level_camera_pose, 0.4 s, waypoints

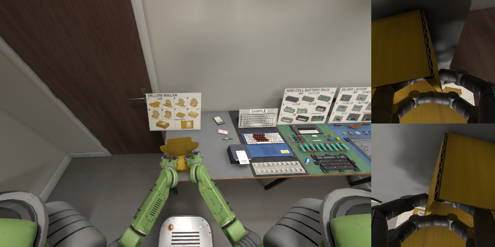R 43 774 391, -8 68 73, -94 18 -28, 4, tips 16 -12 131, 18 8 129, -18 5 130, -18 -5 130. L -108 774 371, -10 68 72, -98 -18 3, 4, tips 18 13 130, 18 -6 130, -18 -5 130, -18 7 129. Base. Camera 814, 0 75 66, 100 0 0
R511693348492568573406518472004t500500500i500500500m500500500r500500500 L473694343490568572402482503004t500500500i500500500m500500500r500500500 B500500500

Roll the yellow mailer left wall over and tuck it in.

R511694348492569572406518472000t500505497i497495498m500493497r500507497 L473694343490569571402481504000t500497498i500504498m500504498r500496498
